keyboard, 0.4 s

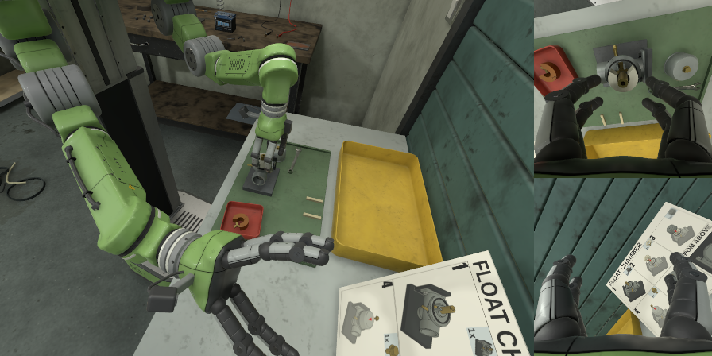R 57 298 86, 89 -11 -44, -18 80 -57, 126, tips 18 -74 147, 18 74 147, -18 74 147, -18 -74 147. L 39 475 531, 0 100 0, 42 0 91, 62, tips 18 39 147, 18 -39 147, -18 -39 146, -18 39 147. Base. Camera 591, 5 72 69, 100 -7 0

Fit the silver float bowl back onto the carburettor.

L> d8 r34 w28 e11 z2
